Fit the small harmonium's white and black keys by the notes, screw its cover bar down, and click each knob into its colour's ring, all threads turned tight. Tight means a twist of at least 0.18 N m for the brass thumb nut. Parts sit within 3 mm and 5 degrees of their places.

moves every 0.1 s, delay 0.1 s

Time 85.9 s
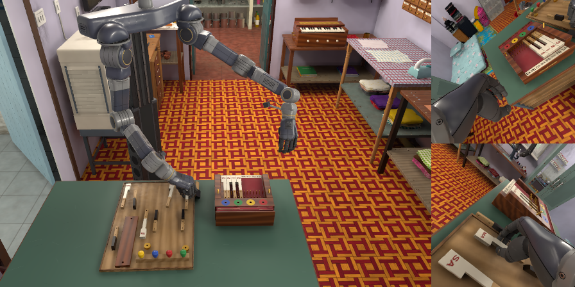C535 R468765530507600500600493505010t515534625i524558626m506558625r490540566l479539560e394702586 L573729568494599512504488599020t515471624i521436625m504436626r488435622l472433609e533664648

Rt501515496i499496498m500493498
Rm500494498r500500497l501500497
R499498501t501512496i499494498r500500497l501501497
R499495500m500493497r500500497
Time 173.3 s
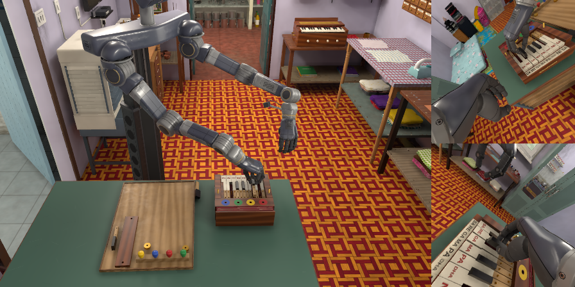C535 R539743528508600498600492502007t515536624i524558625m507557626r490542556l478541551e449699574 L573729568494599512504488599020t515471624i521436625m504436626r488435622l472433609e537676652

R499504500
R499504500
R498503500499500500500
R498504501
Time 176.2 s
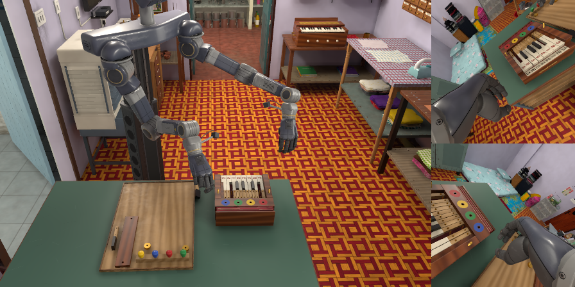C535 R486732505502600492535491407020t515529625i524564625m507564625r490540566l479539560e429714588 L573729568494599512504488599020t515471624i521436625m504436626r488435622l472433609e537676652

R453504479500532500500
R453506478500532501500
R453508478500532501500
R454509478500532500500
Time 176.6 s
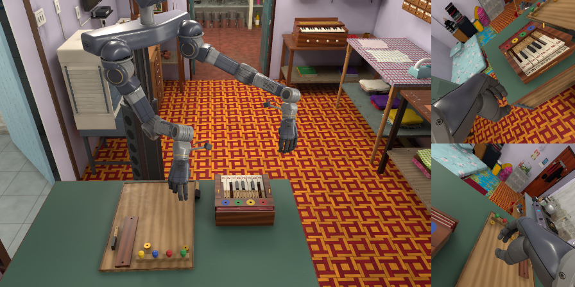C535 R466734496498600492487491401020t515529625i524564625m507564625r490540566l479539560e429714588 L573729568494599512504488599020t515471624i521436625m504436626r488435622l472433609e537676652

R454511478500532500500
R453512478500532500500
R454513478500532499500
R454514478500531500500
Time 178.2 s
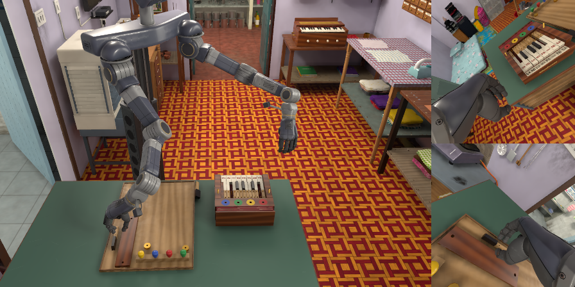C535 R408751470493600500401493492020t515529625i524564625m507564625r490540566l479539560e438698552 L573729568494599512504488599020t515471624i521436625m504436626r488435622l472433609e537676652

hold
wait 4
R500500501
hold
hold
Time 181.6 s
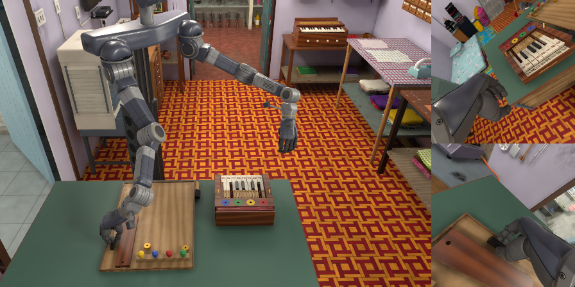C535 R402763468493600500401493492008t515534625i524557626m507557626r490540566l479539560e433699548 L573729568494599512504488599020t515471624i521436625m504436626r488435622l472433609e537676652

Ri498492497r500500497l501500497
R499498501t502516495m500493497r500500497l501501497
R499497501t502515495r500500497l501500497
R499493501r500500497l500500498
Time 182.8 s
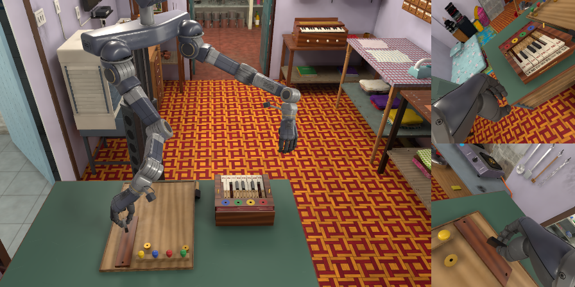C535 R416745475494600497410493457007t515536625i524557626m507557626r490541557l478541552e438705565 L573729568494599512504488599020t515471624i521436625m504436626r488435622l472433609e537676652

R538483523501469500500r500501499l500501499
R538484522501469500500
R538486522500469500500
R538487523500470500500
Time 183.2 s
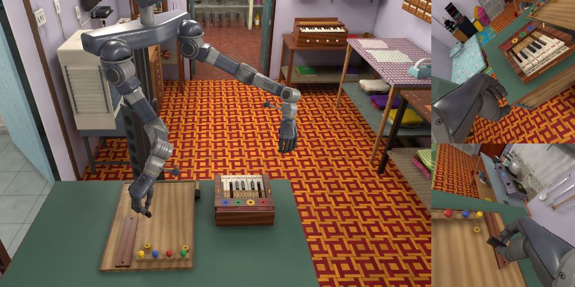C535 R434738484495600494440493420007t515536625i524557626m507557626r490542556l478542551e433712581 L573729568494599512504488599020t515471624i521436625m504436626r488435622l472433609e537676652

R537488523501470499500e486506515
R537491522501469499500e487505511
R538493522500469500500e487505508
R538494522500469500500
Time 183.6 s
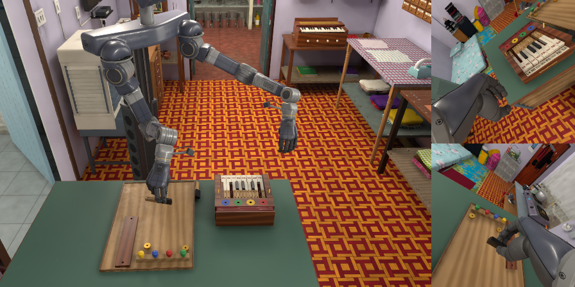C535 R451734494499600493483493402007t515536625i524557626m507557626r490542556l478542551e425715588 L573729568494599512504488599020t515471624i521436625m504436626r488435622l472433609e537676652

R537496523501469499500
R537498523501469499500
R538499522500470500500
R538500522500470500500
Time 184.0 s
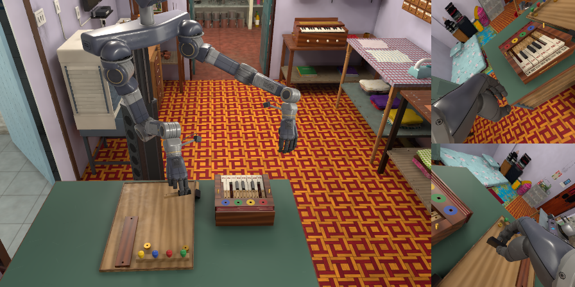C535 R469732503502600494530494405007t515536625i524557626m507557626r490542556l478542551e420717590 L573729568494599512504488599020t515471624i521436625m504436626r488435622l472433609e537676652

R538500522500469499500
R537499522500469499500
R537499522500469499500
R538499521500469500500
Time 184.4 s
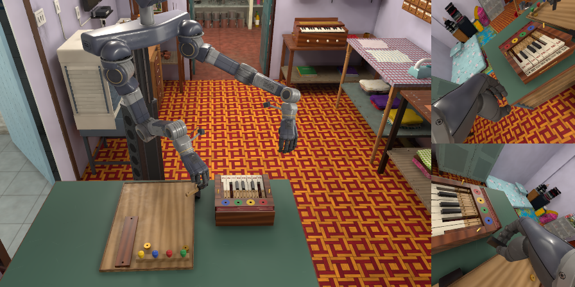C535 R486732512505600495570493429007t515536625i524557626m507557626r490542556l478542551e422716588 L573729568494599512504488599020t515471624i521436625m504436626r488435622l472433609e537676652

R538499521500469500500
R537500522501469500500t503515495r500501500
R537500522501469499500e526488490
R533501520500473499500e524487491
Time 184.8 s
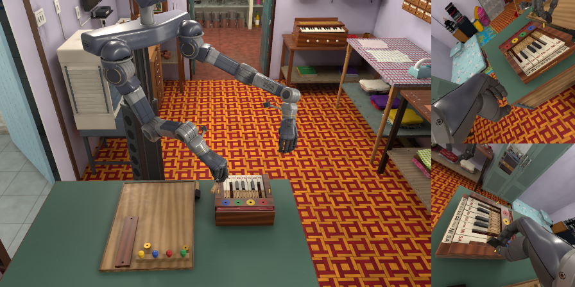C535 R504733522506600498595494468007t515536625i524557626m507557626r490543556l478542551e430713584 L573729568494599512504488599020t515471624i521436625m504436626r488435622l472433609e537676652

R526505516500479499500
R517510511500485500500
R509515506500491500500
R503516503500496499500
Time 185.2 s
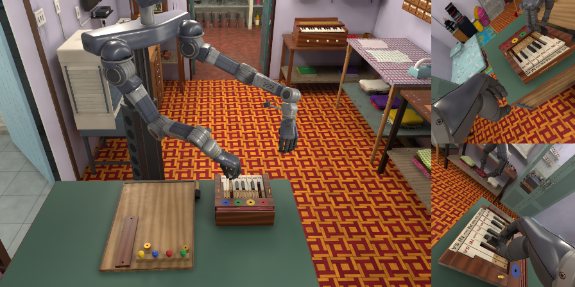C535 R515736527506600500600494497007t515536625i524557626m507557626r490543556l478542551e437709580 L573729568494599512504488599020t515471624i521436625m504436626r488435622l472433609e537676652

R500515501
R498511500
hold
hold
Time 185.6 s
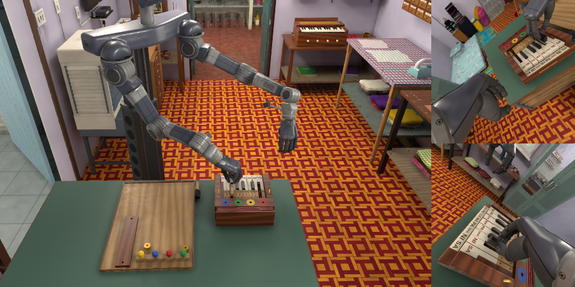C535 R516742528507600500600493499007t515536625i524557626m507557626r490543556l478542551e436710580 L573729568494599512504488599020t515471624i521436625m504436626r488435622l472433609e537676652

R499499500
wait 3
R498499499
hold
hold
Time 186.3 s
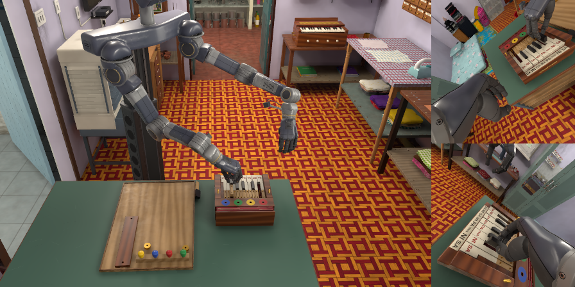C535 R516742527507600500600493499007t515536625i524557626m507557626r490543556l478542551e436710580 L573729568494599512504488599020t515471624i521436625m504436626r488435622l472433609e537676652

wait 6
R499500501498498500500
R499501501497497499500
R499502501497497499500
R499502501498498499500
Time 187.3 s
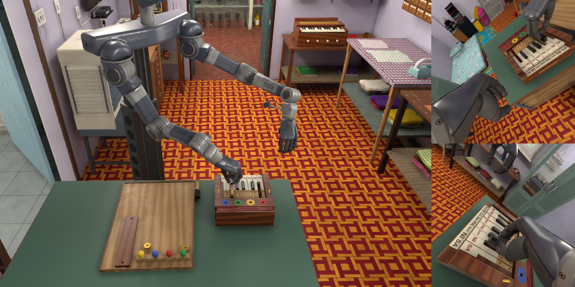C535 R516742528507600498600493502007t515536625i524557626m507557626r490543556l478542551e436710580 L573729568494599512504488599020t515471624i521436625m504436626r488435622l472433609e537676652

R499502501
R498503500
R498504500
R499504500
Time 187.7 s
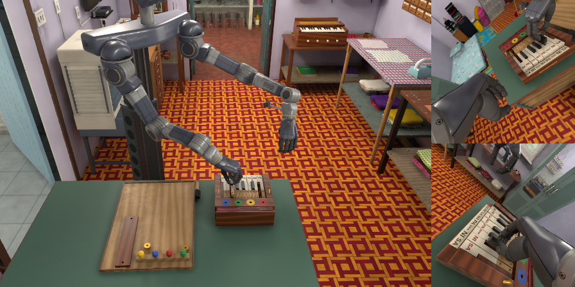C535 R516743528508600497600492503007t515536625i524557626m507557626r490543556l478542551e435710581 L573729568494599512504488599020t515471624i521436625m504436626r488435622l472433609e537676652

R499504500
R499504500
R499504500
R499504501
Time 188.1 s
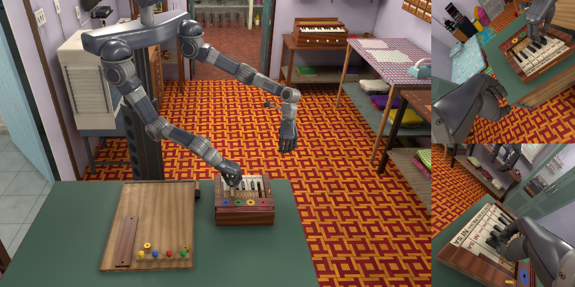C535 R516745528508600497600492503007t516536625i524557626m507557626r490543556l478542551e434711581 L573729568494599512504488599020t515471624i521436625m504436626r488435622l472433609e537676652

hold
hold
R499503501t501511497i499494498m499495498
R499504501t500504499i500498499m500498499
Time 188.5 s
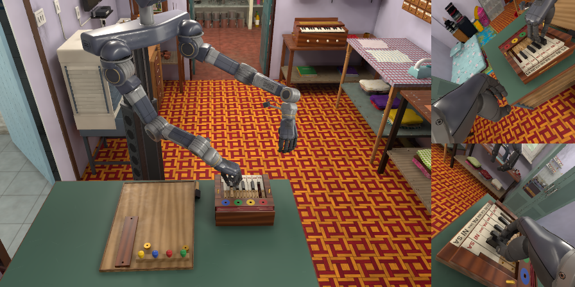C535 R516746527508600496600492503007t516536625i524557626m507557626r490543556l478542551e434711581 L573729568494599512504488599020t515471624i521436625m504436626r488435622l472433609e537676651

Rt500499500i500501500m500501500
R499501501t500499500i500503500m500503500
R499493500t500498499i500504500m500504500
R498484500t500497499i500504500m500504500
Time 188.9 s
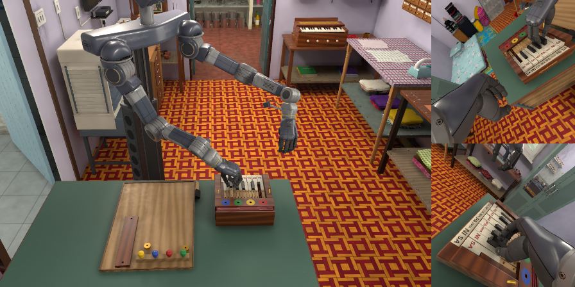C535 R516747528508600497600492503011t515533625i524559626m507558626r490543556l478542551e434711581 L573729568494599512504488599020t515471624i521436625m504436626r488435622l472433609e537676652

R495475501t500495500i500505500m500506500r500498503l500498504
R491471503499500502500t500497500m500504500r500498506l500499503
R478478505499500505500i500502500r500499504l501498506
R463489507499500507500r500500502l501500503
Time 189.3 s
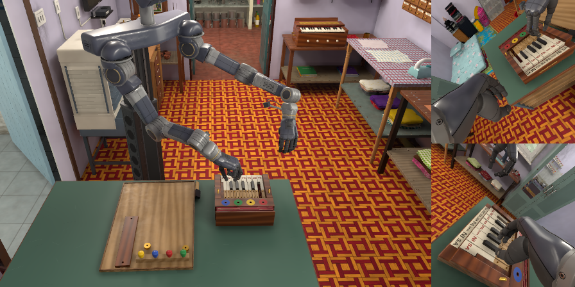C535 R514737528507600496600493503020t515529625i524564626m507564626r490541559l478541553e435710580 L573729568494599512504488599020t515471624i521436625m504436626r488435622l472433609e537676652

R455497509499500509500r500500502l500500503e483509508
R452501510499501510500l500500502e481510509
R451504510499501510500r500500502e477510508
R453507509499501509500r500500502
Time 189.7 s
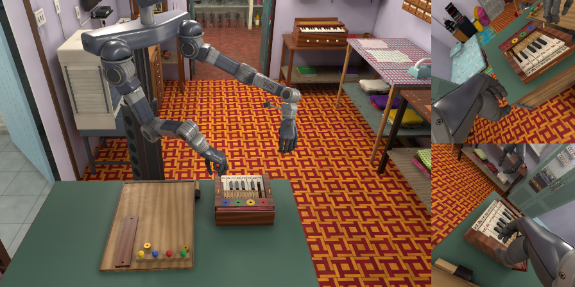C535 R496735532495600494600505503021t515529624i524565626m507565626r490541562l478540557e428714584 L573729568494599512504488599020t515471624i521436625m504436626r488435622l472433609e537676652

R462513508499500507500r500500502l500500501
R473521506499500506500r500500502
R485527503
R494529501r500499501l501499501
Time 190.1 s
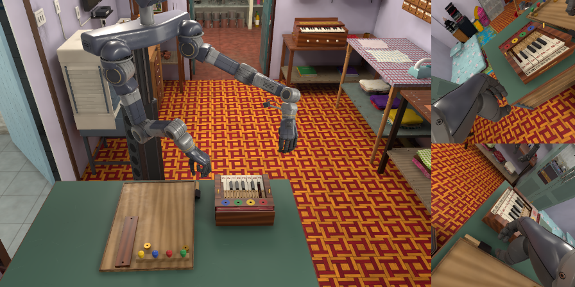C535 R480740536484598493599516502021t515529625i524565626m507565626r490541565l478540559e416718587 L573729568494599512504488599020t515471624i521436625m504436626r488435622l472433609e537676652

R498527500r500499501
R499523500
R499516501500500500500
R499509501
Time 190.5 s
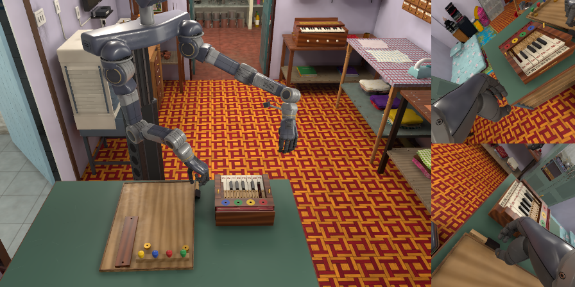C535 R478752536483598493598517502021t515529625i524565626m507565626r490540566l479539560e410719588 L573729568494599512504488599020t515471624i521436625m504436626r488435622l472433609e537676651

R499505500
R499503500
R499502500
hold
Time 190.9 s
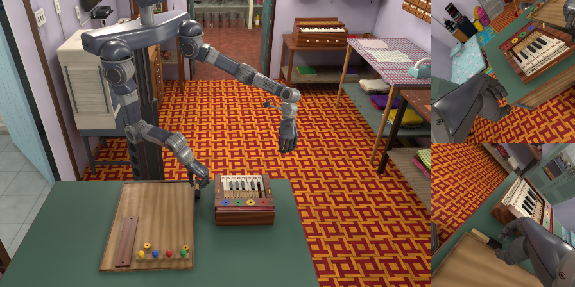C535 R478755536483598493598517501021t515529625i524565626m507565626r490540566l479539560e409719589 L573729568494599512504488599020t515471624i521436625m504436626r488435622l472433609e537676652

hold
hold
R500502500501500503500t500497500i500503500m500503500
R501504500501501506500
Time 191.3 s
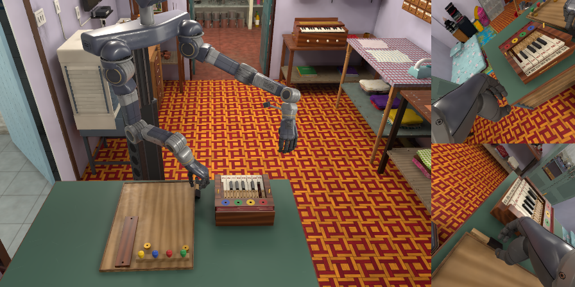C535 R478756536482598493598518502021t515529625i524565626m507565626r490540566l479539560e409719589 L573729568494599512504488599020t515471624i521436625m504436626r488435622l472433609e537676652

R503505500501501508500t500497500
R504506501502501510500
R503505500502501509500
R501504500501500506500
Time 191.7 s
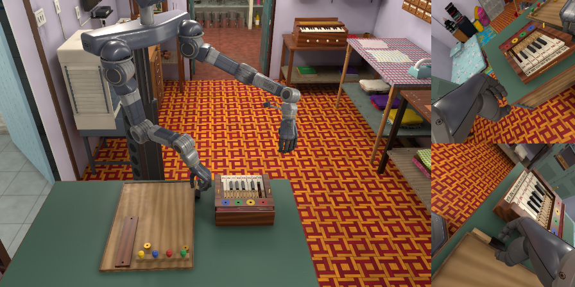C535 R480758536469595496595531501027t515526625i524568626m507567626r490540566l479539560e416718587 L573729568494599512504488599020t515471624i521436625m504436626r488435622l472433609e537676652

R500506501
R499508501
R499510501
R499510500
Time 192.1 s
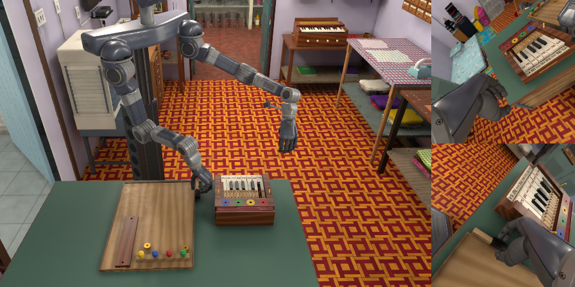C535 R480761536466594497594534501027t515526625i524568626m507567626r490540566l479539560e418717586 L573729568494599512504488599020t515471624i521436625m504436626r488435622l472433609e537676652

R499508500
R499505500
R499503500
R499503500
